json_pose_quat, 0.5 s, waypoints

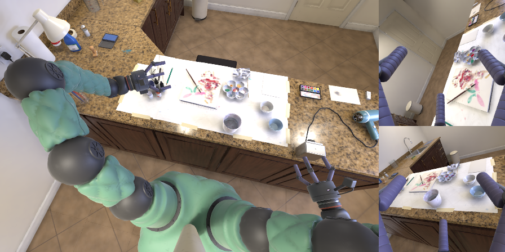R 310 -380 310, 93 36 -7, 37 -91 17, 102. L 541 233 371, 56 -82 -7, -79 -51 -32, 102. Camera 33 14 980, 42 10 -90, 23 -97 0
{"right": {"position": [0.310, -0.380, 0.310], "rotation": [0.068, -0.705, -0.197, -0.678], "gripper": 0.102}, "left": {"position": [0.541, 0.233, 0.371], "rotation": [0.215, 0.582, -0.444, 0.647], "gripper": 0.102}}

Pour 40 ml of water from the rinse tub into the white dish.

{"right": {"position": [0.319, -0.366, 0.300], "rotation": [0.068, -0.713, -0.204, -0.668], "gripper": 0.094}}
